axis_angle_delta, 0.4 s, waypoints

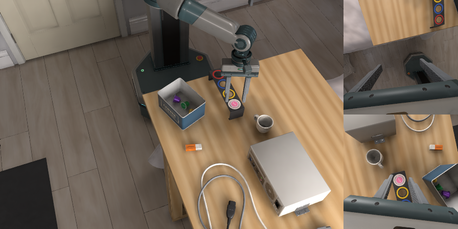R 796 44 105, 20 -7 -98, -31 -95 0, 52. L 465 282 261, 0 0 -100, 0 -100 0, 128. Camera 1527 -364 1187, -55 12 -83, 25 97 -3

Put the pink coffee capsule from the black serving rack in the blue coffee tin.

right position: -0.1 -0.1 -0.1
left position: -0.1 -0.1 0.0; rotation: 0.67 -0.68 -0.29 0.1
